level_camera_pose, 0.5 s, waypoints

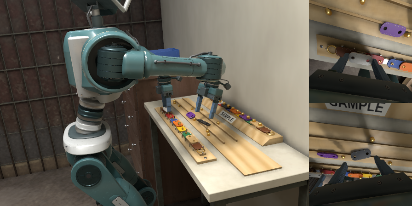R 186 422 1160, -29 96 -7, 53 10 -84, 80. L 24 432 1314, 1 100 -1, 24 -1 -97, 68. Base. Camera 1283, -3 29 96, 100 9 0
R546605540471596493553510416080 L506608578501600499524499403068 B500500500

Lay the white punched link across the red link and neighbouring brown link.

R545614539470595492553510415080 L506612578498600501520501402059
